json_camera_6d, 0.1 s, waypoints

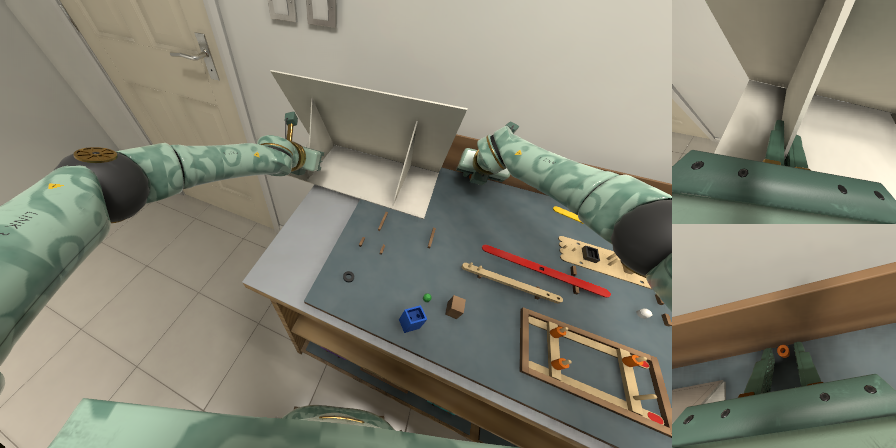R 389 -140 723, 26 5 96, 91 32 -26, 29. L -58 -195 735, 35 -25 90, 91 32 -26, 3. Base. Camera 511, 0 -62 -78
{"right": {"position": [0.389, -0.140, 0.723], "rotation": [0.325, -0.945, -0.043, 0.909, 0.324, -0.263], "gripper": 0.029}, "left": {"position": [-0.058, -0.195, 0.735], "rotation": [0.226, -0.912, -0.343, 0.908, 0.325, -0.265], "gripper": 0.003}, "base": [0.000, 0.000, 0.000]}

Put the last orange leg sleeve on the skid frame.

{"right": {"position": [0.389, -0.139, 0.722], "rotation": [0.334, -0.942, -0.040, 0.908, 0.333, -0.254], "gripper": 0.000}, "left": {"position": [-0.059, -0.196, 0.735], "rotation": [0.229, -0.907, -0.353, 0.910, 0.328, -0.253], "gripper": 0.000}, "base": [0.000, 0.000, 0.000]}
